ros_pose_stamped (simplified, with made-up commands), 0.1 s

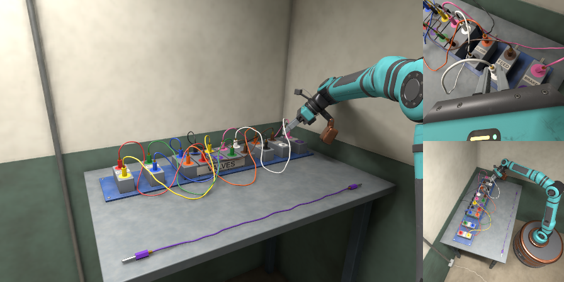R 812 -306 125, 50 46 -73, 67 -74 0, 14. Base. Camera 8 513 452, 82 -47 -32, -50 -87 0
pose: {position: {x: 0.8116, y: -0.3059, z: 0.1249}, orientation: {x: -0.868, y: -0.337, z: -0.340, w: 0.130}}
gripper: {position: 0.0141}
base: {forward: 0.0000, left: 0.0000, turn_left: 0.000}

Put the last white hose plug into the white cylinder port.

pose: {position: {x: 0.8118, y: -0.3060, z: 0.1231}, orientation: {x: -0.868, y: -0.337, z: -0.340, w: 0.131}}
gripper: {position: 0.0004}
base: {forward: 0.0000, left: 0.0001, turn_left: 0.000}
